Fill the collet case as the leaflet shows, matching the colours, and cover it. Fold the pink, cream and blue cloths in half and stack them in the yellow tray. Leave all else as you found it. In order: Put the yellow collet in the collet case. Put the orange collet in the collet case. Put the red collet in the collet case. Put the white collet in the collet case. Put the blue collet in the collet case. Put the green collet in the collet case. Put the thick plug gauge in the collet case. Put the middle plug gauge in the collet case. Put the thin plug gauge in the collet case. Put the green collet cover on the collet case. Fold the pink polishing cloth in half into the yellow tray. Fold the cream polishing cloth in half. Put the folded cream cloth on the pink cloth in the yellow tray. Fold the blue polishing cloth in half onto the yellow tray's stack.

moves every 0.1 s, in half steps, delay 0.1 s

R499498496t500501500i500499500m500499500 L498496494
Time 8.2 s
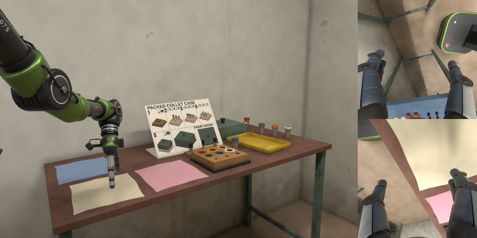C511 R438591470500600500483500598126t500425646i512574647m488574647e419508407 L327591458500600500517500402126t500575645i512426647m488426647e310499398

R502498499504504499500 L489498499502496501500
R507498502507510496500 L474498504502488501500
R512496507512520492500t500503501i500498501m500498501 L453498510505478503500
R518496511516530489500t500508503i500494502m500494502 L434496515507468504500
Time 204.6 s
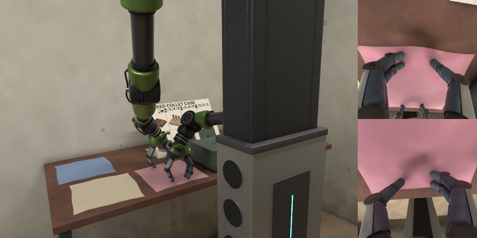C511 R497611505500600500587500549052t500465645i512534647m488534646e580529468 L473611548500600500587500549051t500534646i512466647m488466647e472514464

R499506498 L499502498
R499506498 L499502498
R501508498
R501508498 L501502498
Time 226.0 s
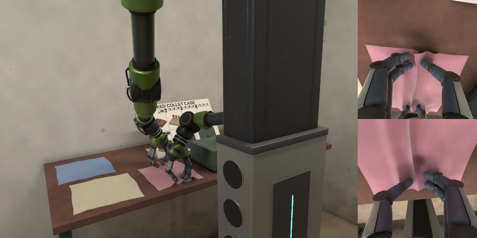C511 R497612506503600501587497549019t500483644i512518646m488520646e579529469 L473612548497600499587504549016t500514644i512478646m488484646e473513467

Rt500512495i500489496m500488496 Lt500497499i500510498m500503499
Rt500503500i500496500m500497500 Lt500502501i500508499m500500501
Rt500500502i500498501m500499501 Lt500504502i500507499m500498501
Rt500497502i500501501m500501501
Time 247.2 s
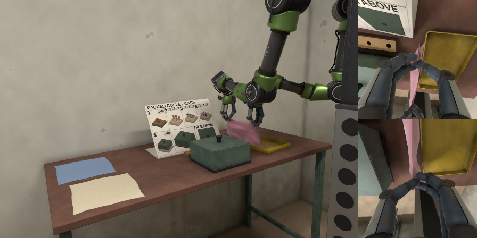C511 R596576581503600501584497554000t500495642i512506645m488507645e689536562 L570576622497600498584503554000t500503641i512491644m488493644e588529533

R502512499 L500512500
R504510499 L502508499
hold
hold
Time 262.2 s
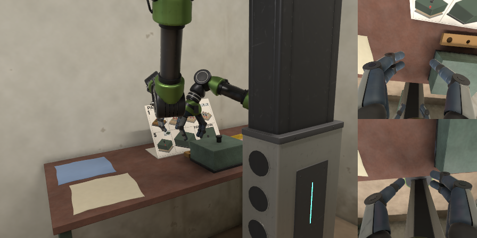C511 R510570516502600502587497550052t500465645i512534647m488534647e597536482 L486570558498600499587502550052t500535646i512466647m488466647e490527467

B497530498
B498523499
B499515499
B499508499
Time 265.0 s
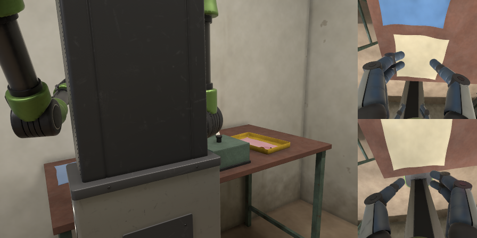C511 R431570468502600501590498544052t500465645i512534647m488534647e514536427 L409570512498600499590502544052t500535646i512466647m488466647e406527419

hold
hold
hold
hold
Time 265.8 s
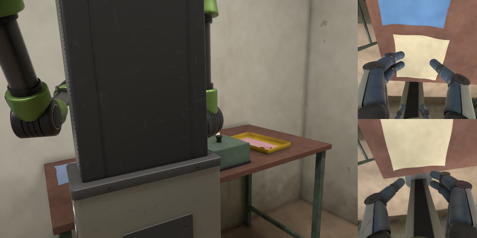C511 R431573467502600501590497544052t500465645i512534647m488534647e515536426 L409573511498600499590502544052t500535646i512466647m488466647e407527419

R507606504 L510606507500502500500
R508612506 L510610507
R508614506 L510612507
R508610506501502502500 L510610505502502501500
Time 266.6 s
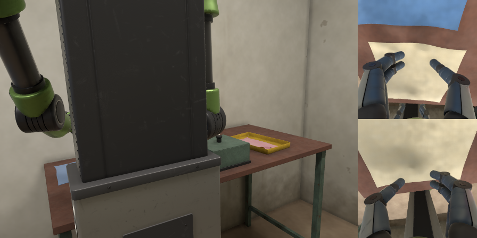C511 R433605470502600501590498543052t500465645i512534647m488534647e516536425 L412605514498600499590503543052t500535646i512466647m488466647e407525425

R501526498 L501524498
R501518498 L501518498
R499510498 L501510498
hold
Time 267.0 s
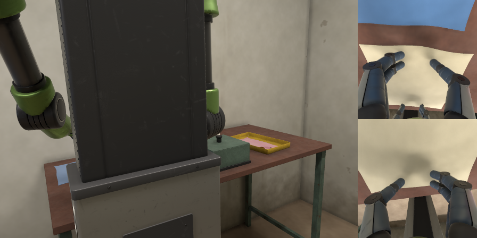C511 R433610470502600501590498543052t500465645i512534647m488534647e515536426 L412610514498600499590503543052t500535646i512466647m488466647e407524427

R499502498
hold
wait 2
L499500498
R499502498 L498502499
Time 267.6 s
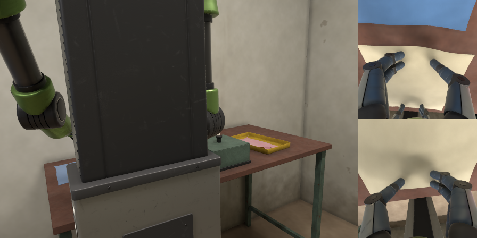C511 R433611470502600501590498543052t500465645i512534647m488534647e515536426 L412611514498600499590502543052t500535646i512466647m488466647e407523427

R499506498 L498504499
R499508498
R499506498
R500506500
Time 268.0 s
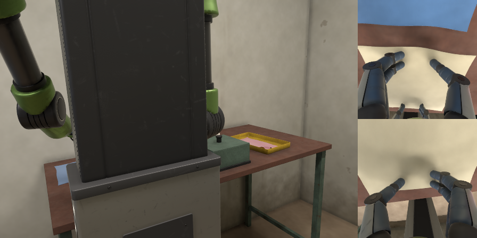C511 R432612470502600501590498543051t500465645i512534647m488534647e515536426 L412611514498600499590502543052t500535646i512466647m488466647e407523427

R502508499 L499502498
R502506499 L499504498
hold
Lt500501500
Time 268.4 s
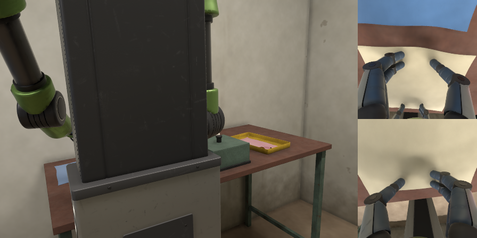C511 R432612470501600501590499543051t500465645i512534647m488534647e515536426 L412611514498600499590502543052t500535646i512466647m488466647e407523428

L499504498
Rt500499501
Lt500501500
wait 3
R502504499t500498501 L499504496500500500500
R502504499500500500500
R502506499 L499504496499500498500
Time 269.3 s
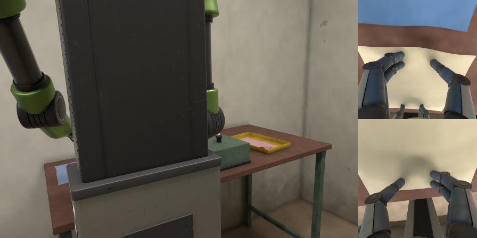C511 R432612470501600501590499543051t500465646i512534647m488534647e515536426 L412612514499600500590502543052t500535645i512466647m488466647e406523428

Lt500502501
Rt500498500 Li500500499
Rt500504499i500497500m500497500 L501506498500500500500t500496500i500504499m500504499
Rt500514497i500490499m500490499 Lt500485497i500512498m500512498
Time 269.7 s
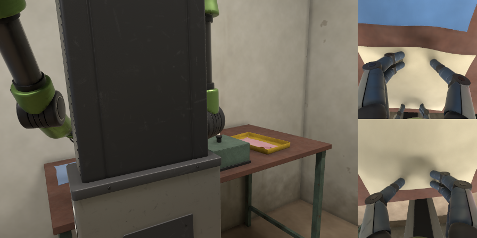C511 R433612470500600500590500543052t500465646i512534647m488534646e515536426 L412612514499600500590501543052t500535646i512466646m488466647e406523428

R499504498t500522494i500484497m500484497 L501504498t500476493i500519496m500519495
R499504498t500524493i500482496m500481496 L499504496t500475492i500518496m500519495
Rt500519493i500483495m500478495 Lt500482494i500517496m500516496
Rt500509498i500491498m500487497 L499502496t500515505i500490503m500490503
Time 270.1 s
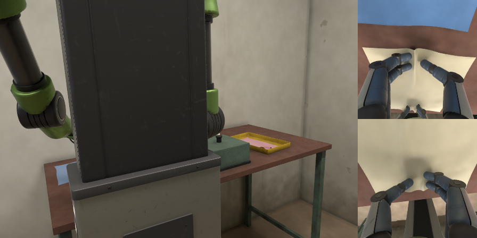C511 R432612470501600501590499543017t500486640i512518644m488521644e515536426 L412612514499600500590501543011t500512639i512483643m488484642e406523428

R501498498t500500502i500497501m500495500 L501498498i500483505m500486505
R501498498t500498503i500499501m500498501 Lt500518506i500485504
Rt500500502i500499501m500498501 L501500496t500509503i500488503m500490503
Rt500502501i500498501m500497501 Lt500506501i500491502m500492501
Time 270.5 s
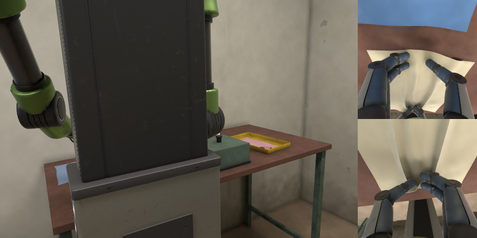C511 R433612470501600501590499543005t500490640i512512643m488513643e515536426 L412612514499600500590501543033t500526645i512476646m488476646e406523428

Rt500502500i500497500m500497500 Lt500505501i500491502m500492501
Rt500502500i500497500m500496500 Lt500505501
Rt500500501i500499500m500498500 Lt500505501m500494501
Rt500499502i500500501 Li500492501
Rt500497503i500502502m500500501 Lm500496501
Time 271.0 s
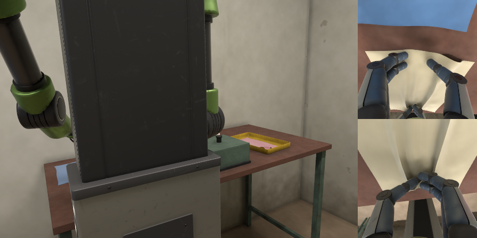C511 R432612470501600501590499543001t500492641i512510644m488512644e515536426 L412612514499600500590501543039t500528645i512473646m488471647e406523428

Rt500496503i500503502m500501501 L499502496t500507501i500490501m500494501
Rm500501501 L499500496t500508501i500491501
L499496496t500513501i500488501m500490501
Rt500497501m500501501 L501490496t500513500i500489500m500491500
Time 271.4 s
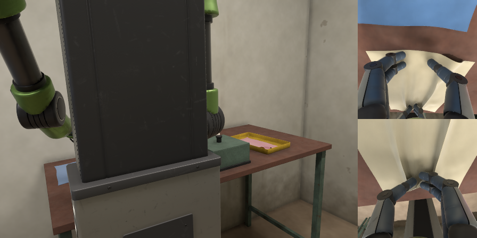C511 R432612470501600501590499543005t500490644i512512645m488512645e515536426 L412612514499600500590501543046t500530646i512467647m488468647e406523427

L501488498t500514500i500489500m500490500
Rt500497501 L502486499t500508499i500496499m500495499
Ri500502501 L500488500t500499500i500502500m500500499
L499492498t500496500i500505500m500503500
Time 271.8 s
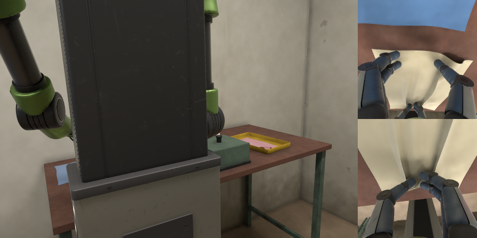C511 R432612470501600501590499543006t500489644i512512645m488512645e515536426 L412610514499600500590501543070t500544646i512457647m488459647e406524426

Lt500495500m500503500
Rt500498501
Rm500502501
hold
Rt500498501
Rt500497501i500502500
Rt500494501i500504500m500505501
Rt500492501i500506501m500507502
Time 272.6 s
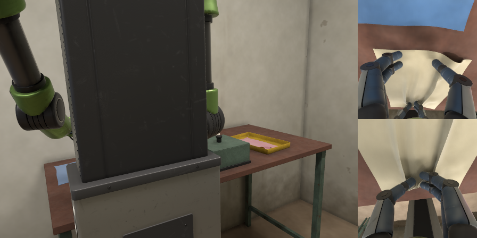C511 R432612470501600501590499543008t500488645i512513646m488512645e515536426 L412609514499600500590501543061t500539646i512461647m488462647e406524426

Rt500492501i500506501m500507501
Rt500492501i500506501m500506501
Rt500493501i500506501m500506501
Rt500494501m500505501
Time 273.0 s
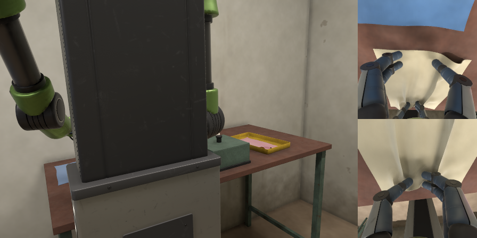C511 R432612470501600501590499543018t500482645i512517646m488517646e515536426 L412609514499600500590501543061t500539646i512461647m488462647e406524426

Rt500494502i500505501m500505502
hold
R501504498t500493502i500507501m500507502
Rt500493501i500507501m500508501
R501504498t500492501
Rm500508501
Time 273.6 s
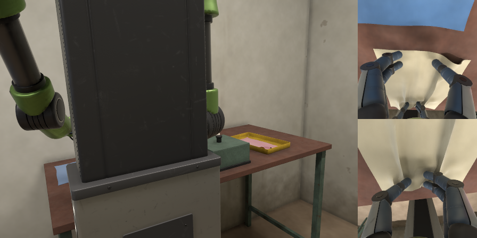C511 R432612470501600501590499543025t500478645i512521647m488520646e515536426 L412609514499600500590501543061t500539646i512461647m488462647e406524426

Rt500492501i500507500m500508501
R501502498t500492501i500508500m500508501
Rt500491501i500506500m500508501
Rt500490501i500502500m500509501
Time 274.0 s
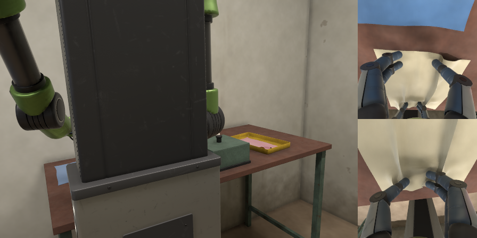C511 R432612470501600501590499543034t500474645i512527647m488525647e515536426 L412609514499600500590501543061t500539646i512461647m488462647e406524426

R499504498t500490500m500509500
Rt500490500m500510500
Rt500490500i500501500m500510500
R499502498t500490500i500503500m500510500
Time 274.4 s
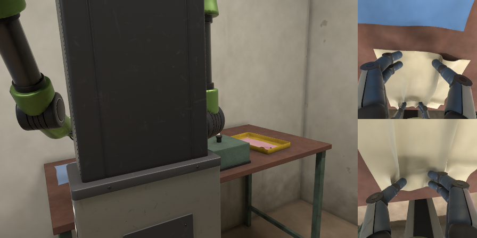C511 R432612470501600500590499543045t500468645i512529647m488531646e515536426 L412609514499600500590501543061t500539646i512461647m488462647e406524426

Rt500490500i500506500m500510500
Rt500491500i500507500m500509500
Rt500491500i500509500m500509500
R501502498t500492500i500509500m500506500
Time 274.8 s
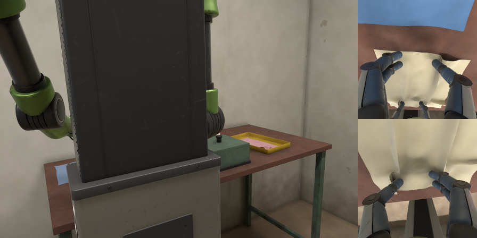C511 R432612470501600501590499543057t500461645i512532646m488540646e515536426 L412609514499600500590501543061t500539646i512461647m488462647e406524426

Rt500499500i500501500m500501500
Rt500512499i500491499m500491500
R502504499t500523497i500482498m500482499
Rt500532493i500476495m500475497
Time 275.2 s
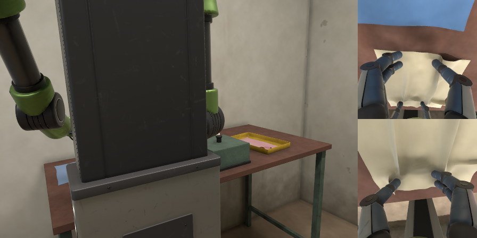C511 R432612470501600501590499543064t500457645i512535646m488543646e515536426 L411609514499600500590501543061t500539646i512461647m488462647e406524426

R499502498t500523494
Rt500508497i500493498m500485497
Rt500489504i500511503m500503501
Rt500476507i500524505m500516503
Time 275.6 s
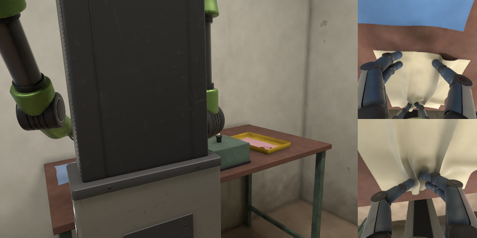C511 R433612470501600501590499543014t500486639i512513642m488521644e515536426 L412609514499600499590501543061t500539646i512461647m488462647e406524426

Rt500476505i500524504m500518503
Rt500483502i500518501m500518502
Rt500486501i500513500m500514501
Rt500490500i500509500m500511500
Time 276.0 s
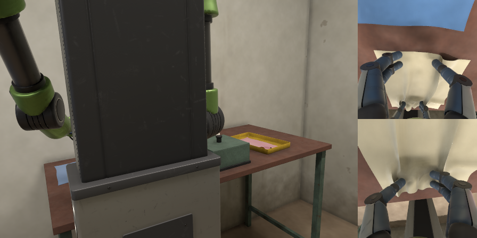C511 R432612470501600501590499543054t500464645i512535646m488535646e515536426 L412609514499600500590501543061t500539646i512461647m488462647e406524426

Ri500504500
Rt500491500i500502500m500510500
Rt500491500i500502500m500509500
Rt500490500i500505500m500510500
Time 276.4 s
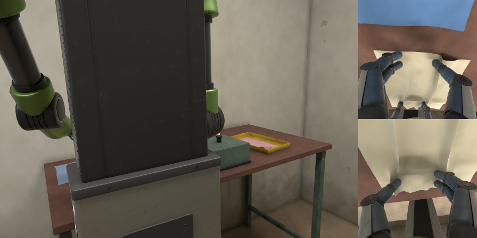C511 R432612470501600501590499543069t500457645i512542646m488543646e515536426 L412609514499600500590501543061t500539646i512461647m488462647e406524426

Rt500492500i500506500m500509500
Rt500492500i500508500m500509500
Rt500493500i500508500
Rt500495500i500505500m500506500
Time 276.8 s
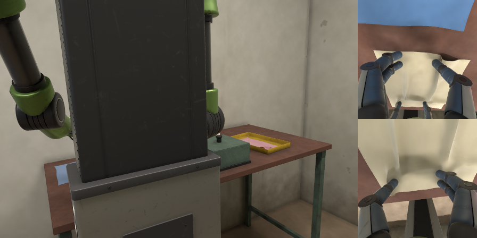C511 R432612470501600501590499543081t500450645i512546646m488550646e515536426 L412609514499600500590501543061t500539646i512461647m488462647e406524426

Rt500505500i500494500m500497500
Rt500516499i500485500m500488500
Rt500527497i500478498m500480499
Rt500528496i500479498m500477499
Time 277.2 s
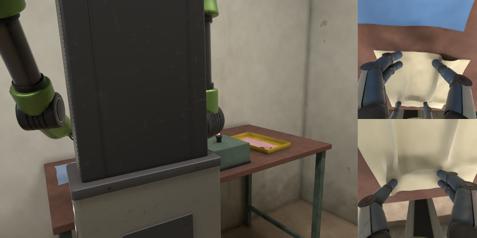C511 R432612470501600501590499543079t500452645i512545646m488550646e515536426 L412609514499600500590501543061t500539646i512461647m488462647e406524426

Rt500519497i500484498m500481498
Rt500508499i500490499m500483498
Rt500503501i500493500m500487499
Rt500500501m500492500
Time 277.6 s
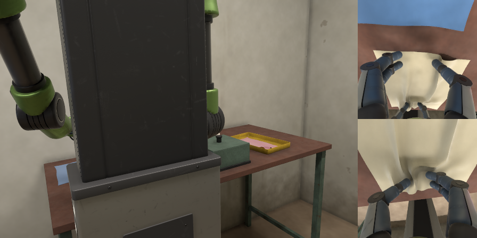C511 R433612470501600501590499543032t500478642i512524644m488531645e515536426 L412609514499600499590501543061t500539646i512461647m488462647e406524426

Rt500499502i500498501
Ri500500501m500497500
Rt500498501i500501501m500497500
Rt500498501m500497501
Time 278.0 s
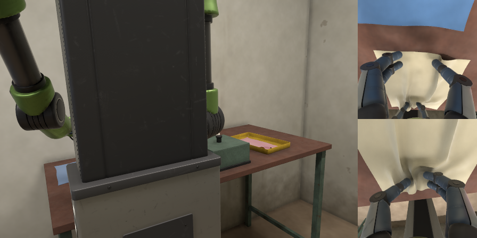C511 R432612470501600501590499543028t500478644i512520645m488527645e515536426 L412609514499600500590501543061t500539646i512461647m488462647e406524426

Rt500497501i500501501m500498501 Lt500497500i500503500m500503500
L503496497500502500500i500502500m500502500
L508492498t500490499i500508499m500508499
L514490498500506500500t500495500i500505500m500505500
L520490498502510499500t500496500i500505500m500505500
Rt500498501 L526494496500512500500t500492499i500507499m500506499
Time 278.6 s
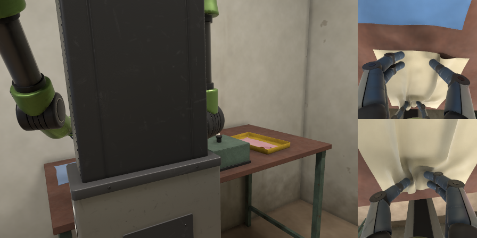C511 R432612470501600501590499543030t500477644i512521646m488527646e515536426 L413609514499600499591501542048t500532645i512467647m488467646e407524426

L528498496500514500500t500499500i500502500m500501500
L524504497500512500500t500501500
L518508497
L512512497499506498500
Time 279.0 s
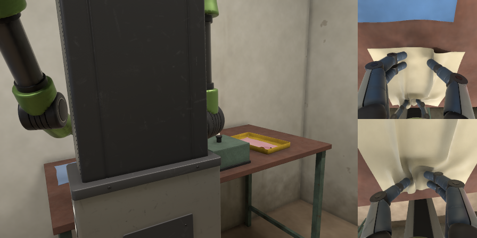C511 R432612470501600501590499543030t500477645i512521646m488527646e515536426 L417608514499600500594501535042t500529645i512471646m488470646e408524426

L506512498
hold
L499504498
hold
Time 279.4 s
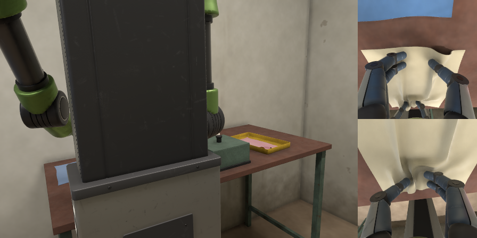C511 R432612470501600501590499543030t500477645i512521646m488527646e515536426 L418610514500600500595501533044t500531645i512470647m488470646e408523428

hold
hold
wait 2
Rt500496500i500503500m500501500 L500500500
Rt500490501i500509501m500505501
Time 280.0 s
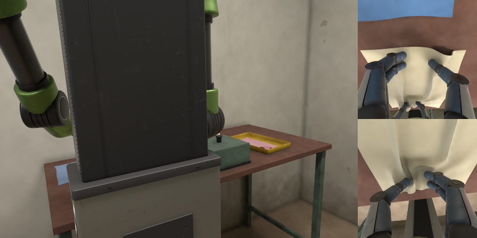C511 R432612470501600501590499543030t500477645i512521646m488527646e515536426 L418611514500600499595500532044t500531645i512470647m488469646e408523428

R499502498t500486500i500514500m500509500 L500500500
Rt500487501i500514500m500510500 L499500498
Rt500488501i500513500m500511501
Rt500491501i500510500m500509501 L499500498
